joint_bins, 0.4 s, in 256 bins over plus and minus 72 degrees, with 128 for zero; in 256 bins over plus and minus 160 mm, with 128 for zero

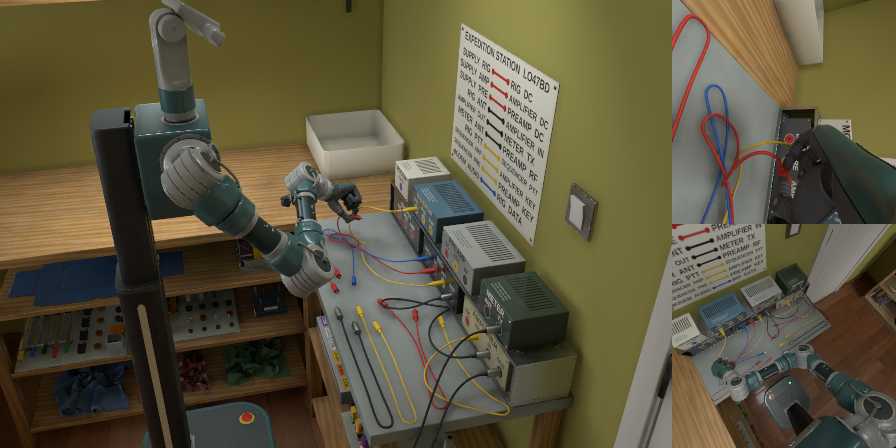R joints 41 6 -74 103 -5 -82 8, 493 154 91, 55 -34 -76, 54 84 1, 2, tips 17 35 106, 19 59 109, 6 45 63, -10 43 56, -22 41 51. Torso joints 727. Base. Camera 72 -1411 1031, 19 84 -51, 97 -23 -1

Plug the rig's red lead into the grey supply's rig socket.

144 127 125 101 166 176 96 0 128 128 128 128 128 128 128 128 128 128 128 128 128 128 128 129 128 128 128
